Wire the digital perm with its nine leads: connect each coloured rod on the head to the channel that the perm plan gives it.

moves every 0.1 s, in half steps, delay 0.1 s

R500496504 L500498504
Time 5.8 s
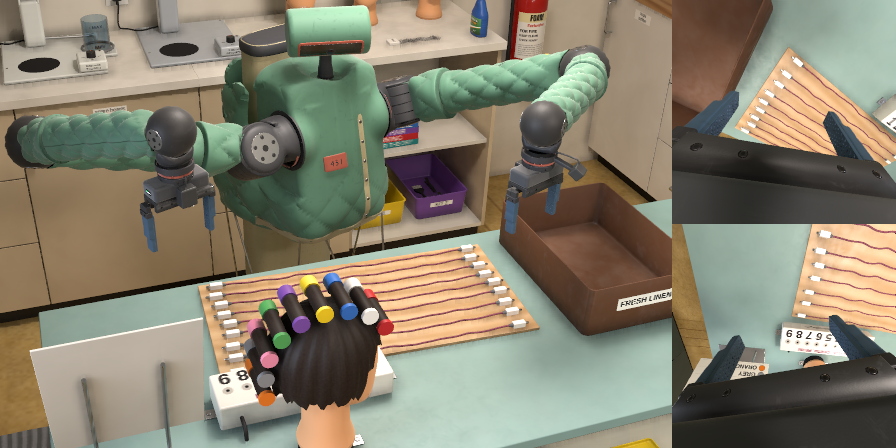C531 R429727614500600500578500562110e340714693 L599740653500600500422500437110e647703769

B497502494
B491506480
L498494505 B484512463
B478516450
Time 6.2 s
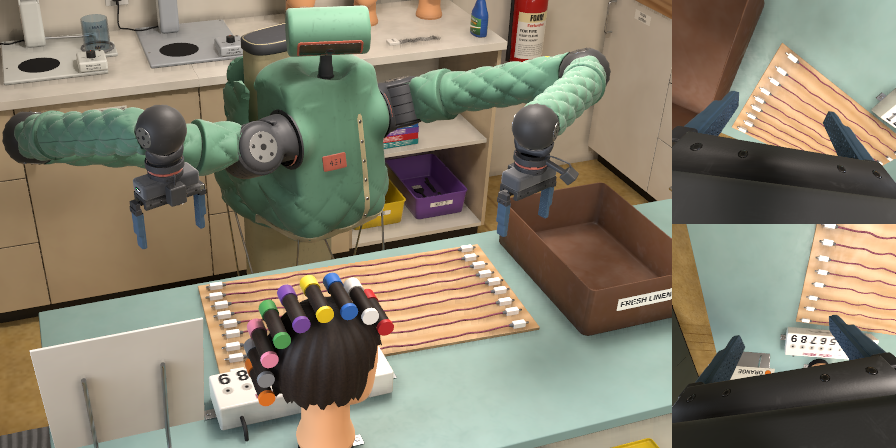C531 R421727619500600501581500559110e337714699 L593741651500600501419500441110e646703767

B475518443
B476518444
B480516452
B486511467
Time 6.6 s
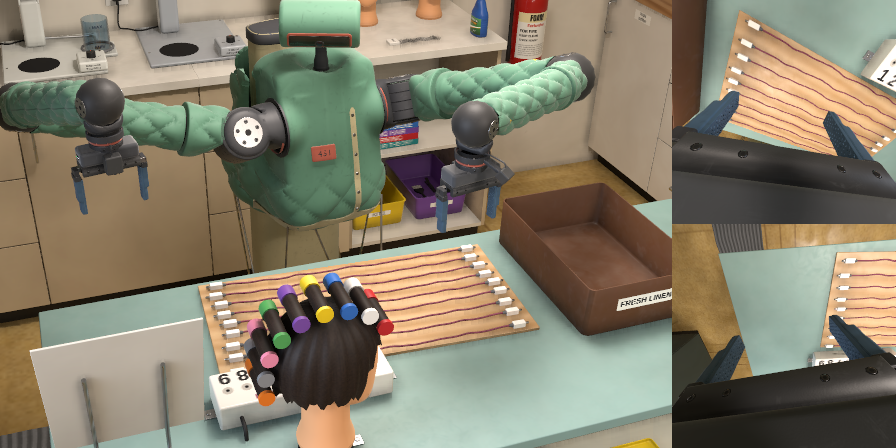C531 R389726647500600500589500545110e320714737 L563739650500600500411500455110e636702755

B493504484
hold
hold
hold
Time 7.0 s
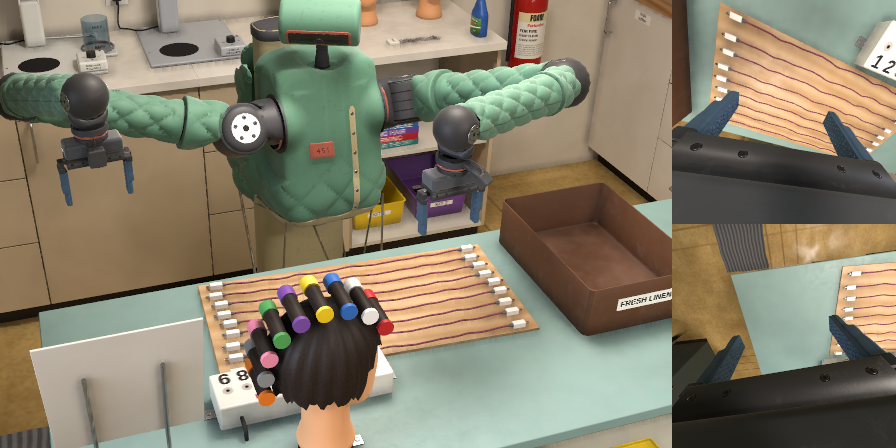C531 R382727652500600501591500541110e316714751 L557741648500600501409500459110e631703749

hold
hold
hold
hold
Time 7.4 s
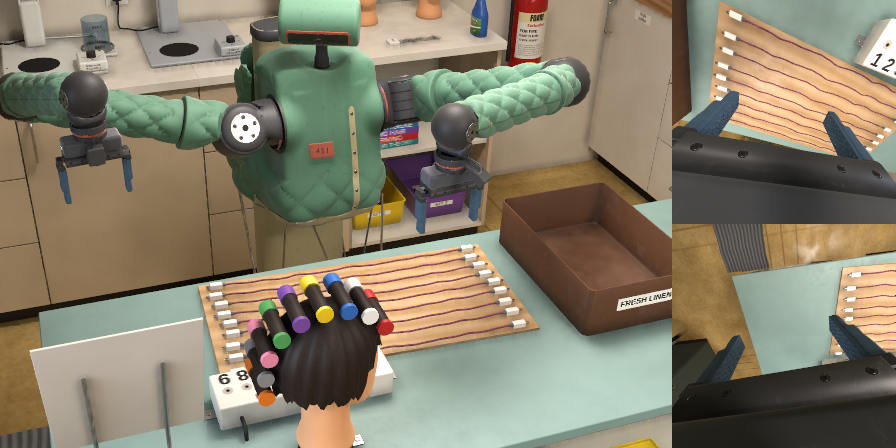C531 R382726653500600500591500541110e315714752 L557740649500600500409500459110e632703750

hold
hold
R500496506500526500500 L508502503502506499500
R500496506500554500500 L515506500506514498500
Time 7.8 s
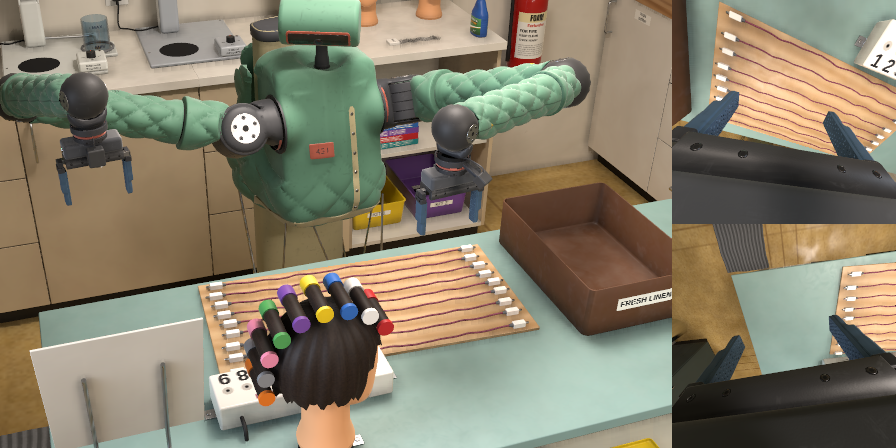C531 R382727653500600500592500539110e315714751 L557740649500600501409500459110e631703750

R501496504500576500500 L523514497511524496500
R501496504500590500500e518440519 L528520495513530495489
R501496502500598500500 L530522494512532493500
R501496504498600501500 L533520495514534492479e477512475
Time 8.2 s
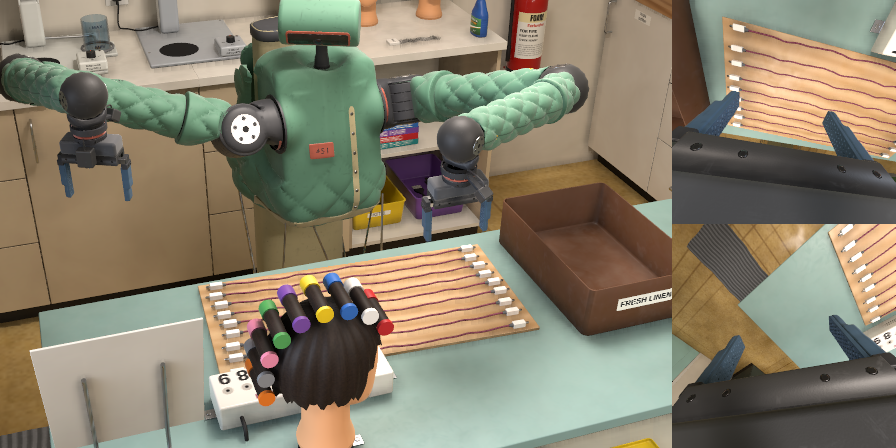C531 R382727653500600501598500480110e317704757 L562744647504600508403506477099e630706747

R500496504498602501500 L533524495516536491500e470490480
R500496504500598500500 L532524494514534492489e467482481
R500496504500600500500 L532522494514534492500e465478482
R501496504500602500500 L532524494515534494489e465484482
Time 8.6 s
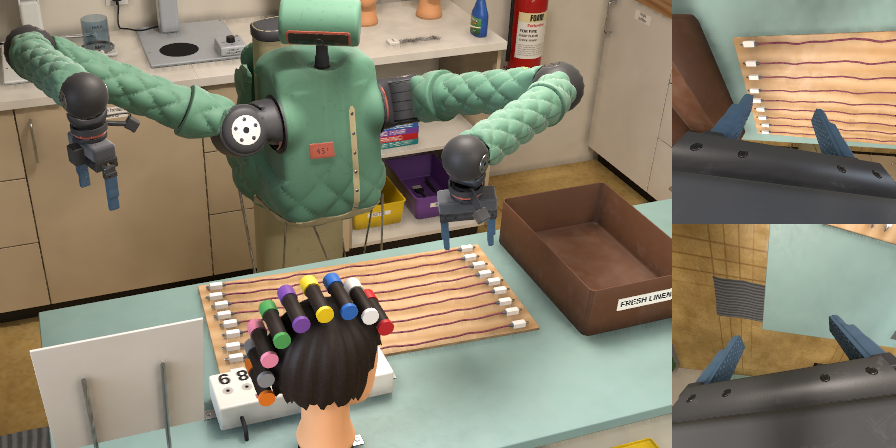C531 R382727653500600501558500418110e323690764 L569750645513598517401513504077e627704745

R501496504500602500500 L530526494515536494500e462480481
R501496504500598500500 L531528496514534492490e467490481
R501494504498598501500 L531526496514534492500e468496479
R501496504498600501500 L528530495514536492489e463492478
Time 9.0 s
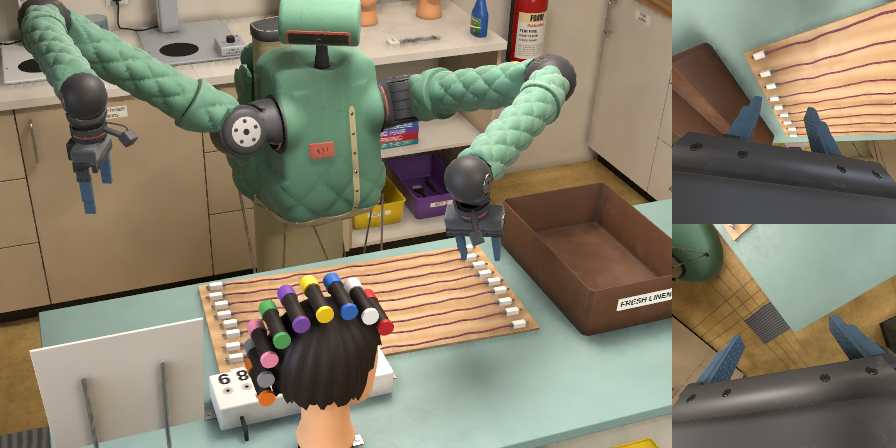C531 R382727653500600501485501401110e332674770 L575756644523594523406516531056e622699744

R501496504500600500500e568424503 L526528496514536492500e467496477
R500496504500598500500e563436496 L525528498514534492489e478514477
R501494504498598501500e537468490 L523532497515534494500e481524475
R501496502500596500500e510494483 L523532497515534494489
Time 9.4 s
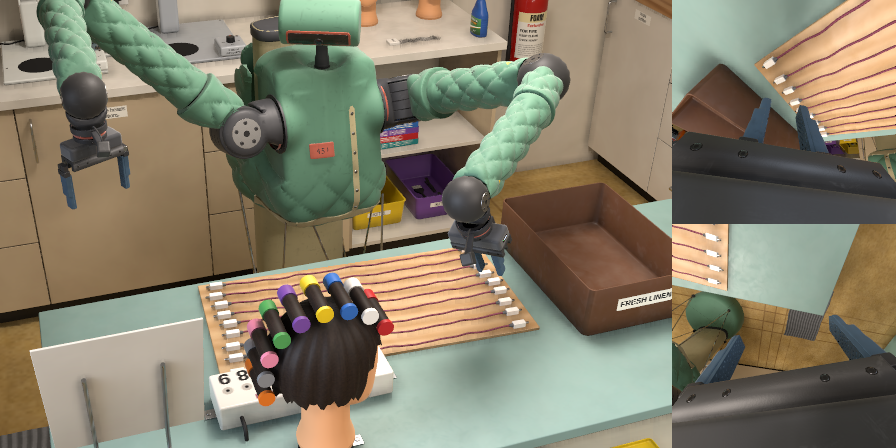C531 R382727653500600501421500438110e345658774 L581764642535590526419515557034e617697742

R499496503500596500500e503500480 L521528498514532492500
R499496503500596500500e510494481 L519530499514532492500
R501496504501582502500e501504480 L520532501514534492500
R504496505501568502500e477528475 L520534501515536494500
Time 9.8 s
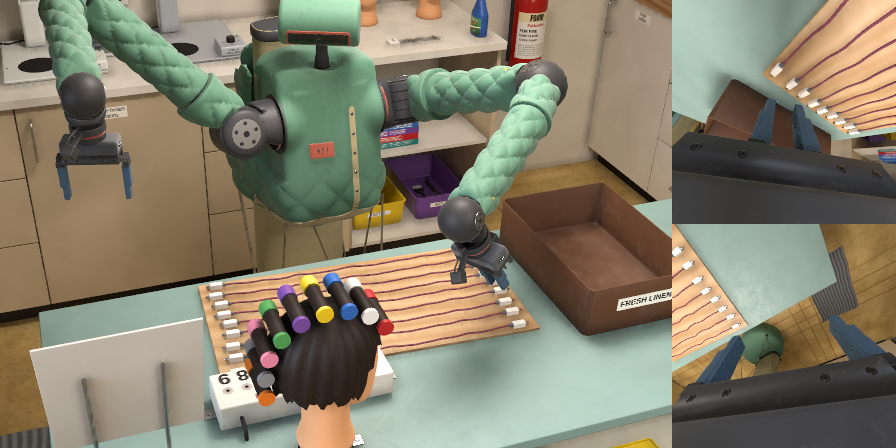C531 R382727653501600501400501497110e347656775 L584770641545585526434512574023e616700739

R514502497499544503500e468540463 L517534500515534494500
R528508484495524504496e475536450 L514534498514534492500
R549518472494518507500e481538430 L513532499512532493500
R565522463492520507483e507516422 L512530502511528496500
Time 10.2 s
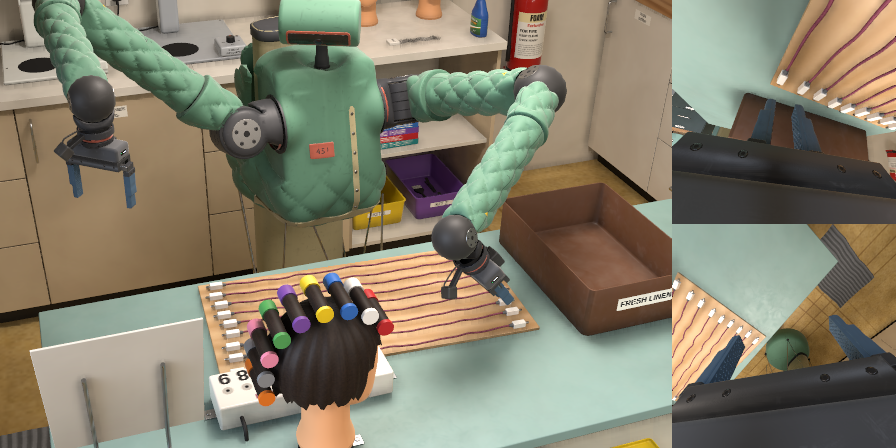C531 R386728650498600499406499534106e341663771 L589779640557579522459505591023e615703738

R577528456490522508500e530498415 L512530504509522496500
R585528455489524509486e539496409 L510530504506514498500
R587532454489526509500e543498403 L506526504502508499500
R582532452490526508486e548500401 L503520503
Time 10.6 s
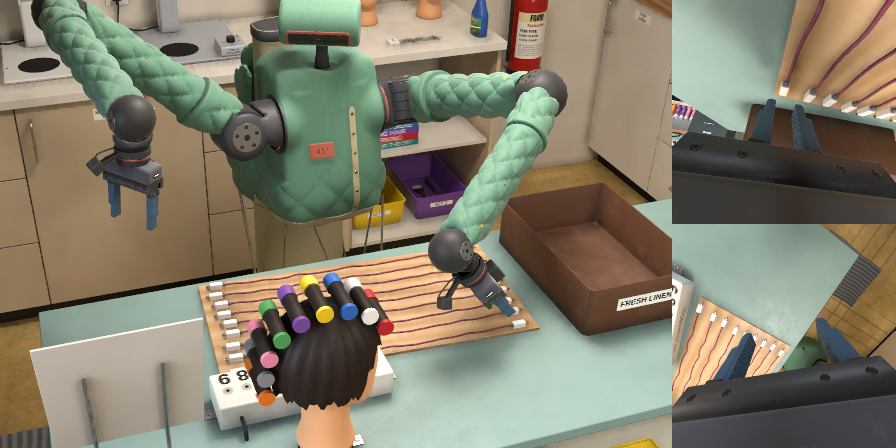C531 R403735640491599493414495550079e345663756 L591786640562577518473500596023e616705737

R584532451490526508500e558498397 L501510504
R582530452489526509487e559504401
R583528454489526509500e557516395
R585530453489526509486e554530388
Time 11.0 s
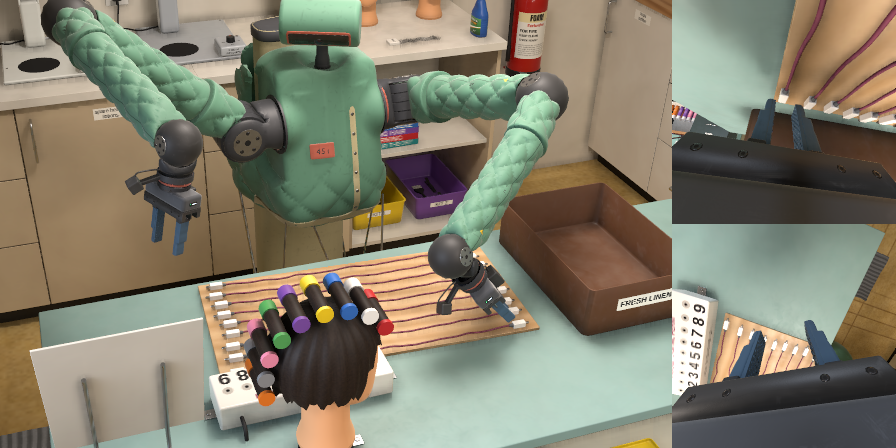C531 R421743628481598489426493567052e355662738 L591789640562577517473500596023e616706736

R583530454489524509500e563528393
R583532454490524508486e570530394
R583532454489526511500e577532396
R579536455489526511500e575542397
